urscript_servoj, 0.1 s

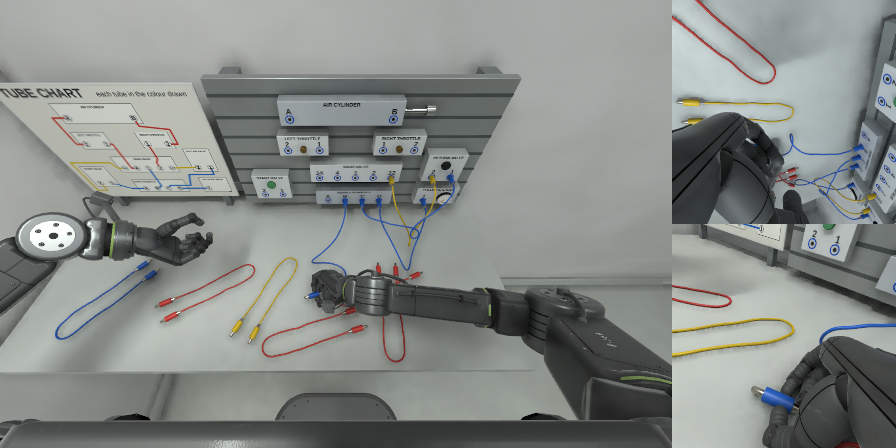R joints 41 33 -87 111 15 -44 85, 382 53 0, -16 47 -87, 95 33 0, 3, tips 14 28 91, 15 51 92, 5 36 62, -8 34 55, -18 33 50. L joints -21 72 14 122 112 -52 133, 428 246 222, 47 -88 3, 5 7 100, 15, tips 14 -21 91, 14 -59 92, 5 -37 62, -9 -34 55, -18 -33 50. Torso joints 709. Base. Head 0 52. Camera 128 1 612, 62 0 -78, 0 -100 0
servoj([0.7219, 0.5694, -1.5192, 1.9315, 0.2556, -0.7644, 1.4835]) # right
rq_move(245) # right
set_thumb([0.014, 0.028, 0.091]) # right
set_index([0.015, 0.051, 0.092]) # right
set_middle([0.005, 0.036, 0.062]) # right
set_ring([-0.008, 0.034, 0.055]) # right
set_little([-0.018, 0.033, 0.050]) # right
servoj([-0.3749, 1.2499, 0.2423, 2.1323, 1.9510, -0.9044, 2.3151]) # left
rq_move(209) # left
set_thumb([0.014, -0.021, 0.091]) # left
set_index([0.014, -0.059, 0.092]) # left
set_middle([0.005, -0.037, 0.062]) # left
set_ring([-0.009, -0.034, 0.055]) # left
set_little([-0.018, -0.033, 0.050]) # left
set_torso([0.709])
set_base([0.000, 0.000, 0.0000])
set_head([-0.0010, 0.8998])

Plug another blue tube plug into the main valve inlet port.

rq_move(254) # right
set_thumb([0.015, 0.030, 0.088]) # right
set_index([0.016, 0.045, 0.089]) # right
set_ring([-0.008, 0.034, 0.054]) # right
set_thumb([0.014, -0.020, 0.091]) # left
set_middle([0.005, -0.037, 0.063]) # left
set_ring([-0.009, -0.034, 0.054]) # left
set_little([-0.018, -0.032, 0.050]) # left
set_base([0.000, 0.000, 0.0002])
set_head([-0.0018, 0.8973])
